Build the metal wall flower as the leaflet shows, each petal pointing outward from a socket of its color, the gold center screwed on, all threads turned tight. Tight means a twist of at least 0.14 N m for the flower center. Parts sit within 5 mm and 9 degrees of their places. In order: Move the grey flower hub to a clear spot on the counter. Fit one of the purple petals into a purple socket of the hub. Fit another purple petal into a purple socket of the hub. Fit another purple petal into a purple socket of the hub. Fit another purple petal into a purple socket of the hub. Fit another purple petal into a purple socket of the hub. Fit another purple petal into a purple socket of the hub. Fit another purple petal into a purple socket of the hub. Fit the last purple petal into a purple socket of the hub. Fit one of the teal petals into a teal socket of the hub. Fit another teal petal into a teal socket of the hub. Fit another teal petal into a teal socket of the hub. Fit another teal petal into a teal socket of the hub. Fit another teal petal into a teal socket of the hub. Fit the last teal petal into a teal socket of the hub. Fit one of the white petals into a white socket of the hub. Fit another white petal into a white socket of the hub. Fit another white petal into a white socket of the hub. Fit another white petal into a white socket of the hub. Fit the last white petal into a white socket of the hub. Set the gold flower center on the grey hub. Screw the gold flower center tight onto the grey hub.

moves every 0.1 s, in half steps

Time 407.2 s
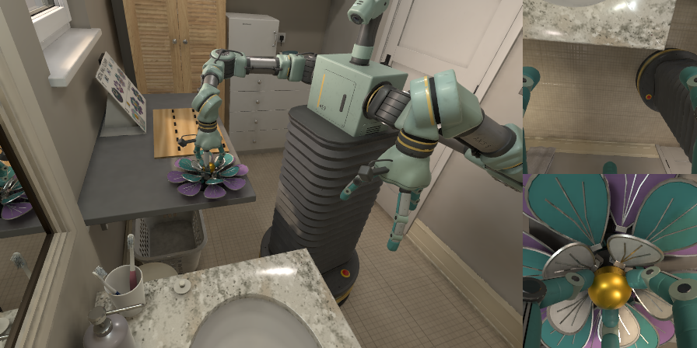C535 R466643460500600501498499600035t500475645i522513645m478513646e470571529 L572592356500600500420500560142t500582647i571459647m429459647e635562365

R501502502498514501500
R501502502498528501500
R500502503498542501500
R500502503500550500500
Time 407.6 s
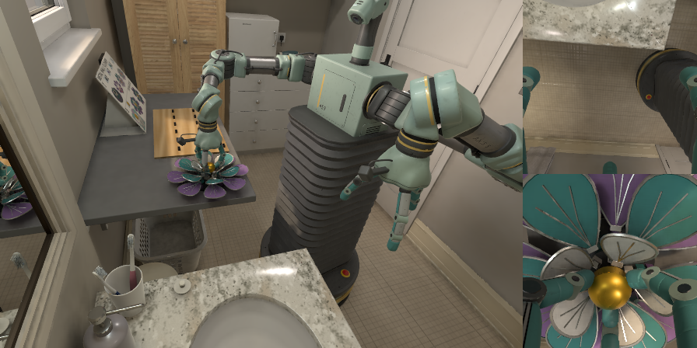C535 R466643460500600500512500599035t500475645i522513645m478513646e470571529 L572592356500600500420500560142t500582647i571459647m429459647e635562365

R500502503500564500500
R501502502500576500500
R501502502498572501500
R501502502498560501500
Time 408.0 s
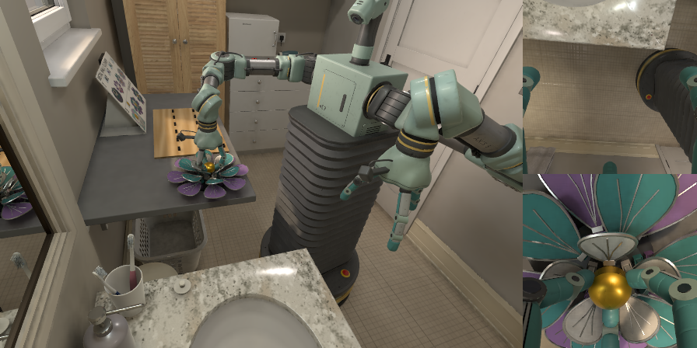C535 R466643460500600501547499588035t500475645i522513645m479513646e470573529 L572592356500600500420500560142t500582647i571459647m429459647e635562365

R500502503498538501500
hold
hold
hold
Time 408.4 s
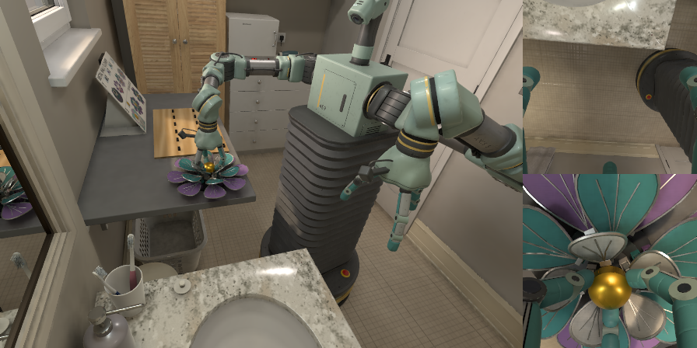C535 R466643460500600501557499582035t500475645i522513645m479513646e470573529 L572592355500600500420500560142t500582647i571459647m429459647e635562365

hold
R500502503497516500500
R500502503497530500500
R500502503497544500500e500522500
R500502503497552500500
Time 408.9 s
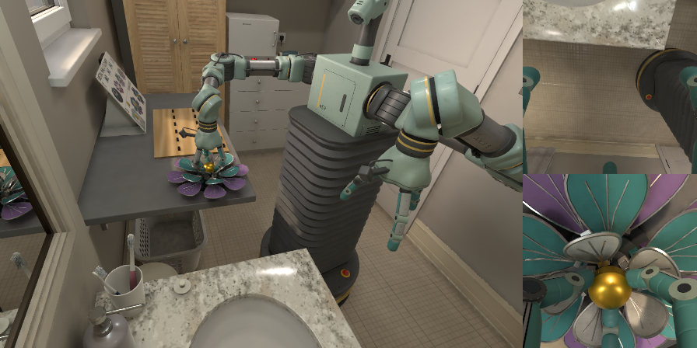C535 R466643460500600501566500575035t500475645i522513645m479513646e470574530 L572592356500600500420500560142t500582647i571459647m429459647e635562365

R500502503498566501500
R500502503498576501500
R500502503500572500500
R500502503500560500500
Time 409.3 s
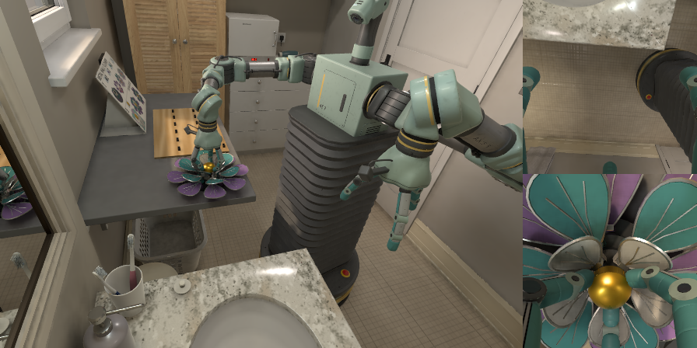C535 R466643460501600500588499548035t500474645i522513645m479513646e470577530 L572592356500600500420500560142t500582647i571459647m429459647e635562365

R500502503501540502500
hold
hold
hold
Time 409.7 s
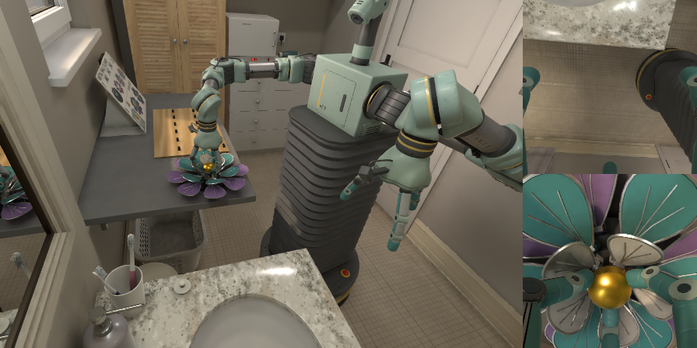C535 R466643460501600500595499532035t500474645i522513645m479513646e470578530 L572592356500600500420500560142t500582647i571459647m429459647e635562365

hold
hold
R501502502501514502500
R501502502501528502500
R500502503501540502500
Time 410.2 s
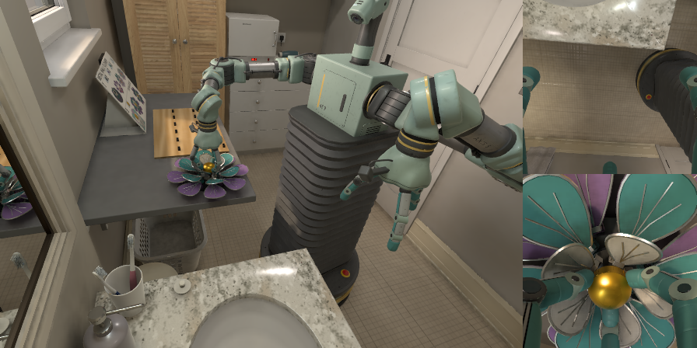C535 R466643460501600500596499527035t500474645i522513645m479513646e470579530 L572592356500600500420500560142t500582647i571459647m429459647e635562365

R500502503501550502500
R500502503501564502500
R500502503498576501500
R500502503498572501500i467484478m533478476
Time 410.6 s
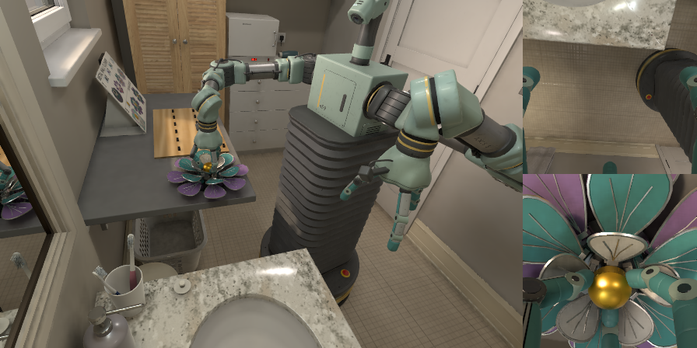C535 R466643460500600500600500497035t500474645i522513645m479513646e470580530 L572592355500600500420500560142t500582647i571459647m429459647e635562365

R500502503500560500500
R500502503501538502500
hold
R500502503500510503500
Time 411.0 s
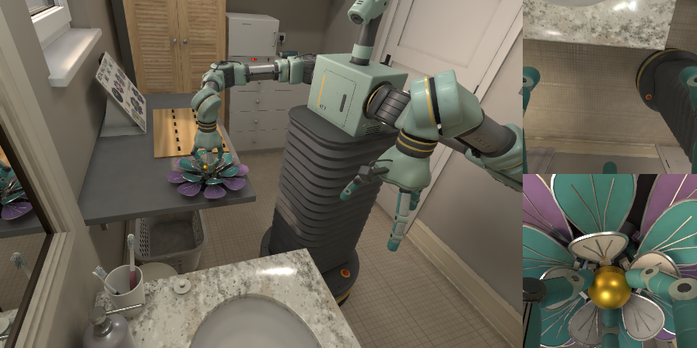C535 R466643460501600501596499472035t500474645i522512645m479513646e470582530 L572592355500600500420500560142t500582647i571459647m429459647e635562365

hold
hold
R500502503498502501500
R500502503498504501500
R500502503498514501500
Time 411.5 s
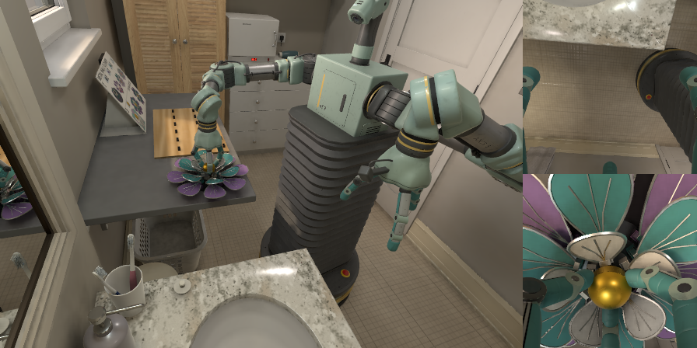C535 R466643460501600501596499471035t500474645i522512645m479513646e470582530 L572592356500600500420500560142t500582647i571459647m429459647e635562365

R500502503498528501500
R500502503500542503500
R500502503500552503500
R501502504500566503500
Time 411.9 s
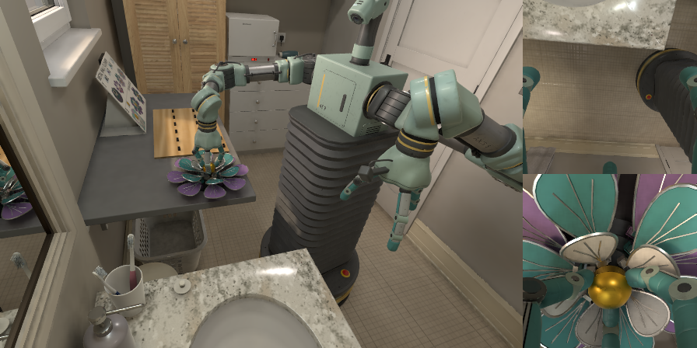C535 R466643460501600500589499455035t500474645i523512645m479514646e470583530 L572592356500600500420500560142t500582647i571459647m429459647e635562365

R501502504500576503500i465486478m531477476
R501502504501574502500
R501502504502562499500
R501502504502542499500
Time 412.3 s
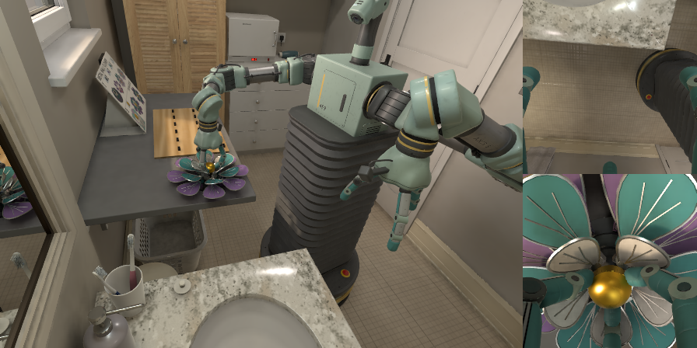C535 R466643460500600499568499427035t500474645i523511645m480514646e471586531 L572592356500600500420500560142t500582647i571459647m429459647e635562365

Rt500525487i464487478m530475477
hold
hold
hold
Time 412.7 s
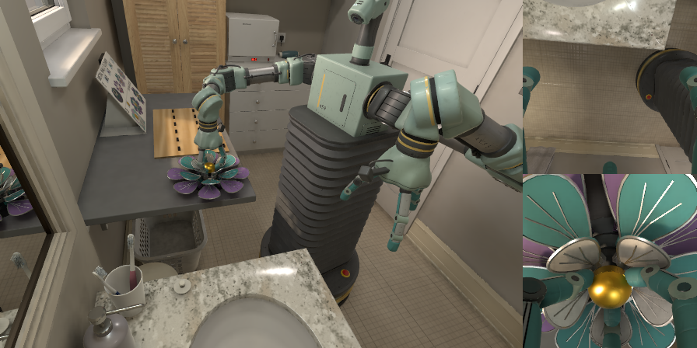C535 R466643460500600499561499421035t500474645i523511645m480514646e471586531 L572592355500600500420500560142t500582647i571459647m429459647e636562365

hold
R501500504502502499500i463488478m529474476
R501498504500500500500t500520491i473488485m525482484
Rt500507497i489497496m508492496
Rt500499500i501500500m499500500
Rt500498500i501501500m498501500
